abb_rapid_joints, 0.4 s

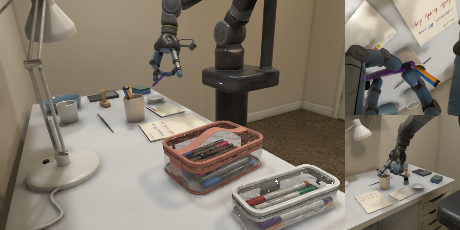R joints -91 40 -86 121 -117 -54 145, 453 175 155, 27 17 -95, 95 10 29, 9, tips 0 -13 132, 101 0 140, -1 12 132, -65 0 153. Camera 807 1006 329, -39 -86 -34, -90 43 -6
MoveAbsJ [-90.8,39.9,-86.4,121.3,-116.7,-53.6,145.5], vmax, fine, tool0;
g_MoveTo 8.5;
Set_thumb [0.0,-13.0,131.7];
Set_index [101.1,-0.1,140.0];
Set_middle [-0.9,11.5,131.9];
Set_ring [-64.5,0.1,153.4];

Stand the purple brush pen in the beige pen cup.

MoveAbsJ [-85.5,35.7,-85.3,116.8,-106.2,-52.6,151.6], vmax, fine, tool0;
g_MoveTo 0.0;
Set_thumb [0.0,-10.3,129.7];
Set_index [100.9,0.0,140.3];
Set_middle [0.1,8.3,129.9];
Set_ring [-54.5,-0.9,154.5];
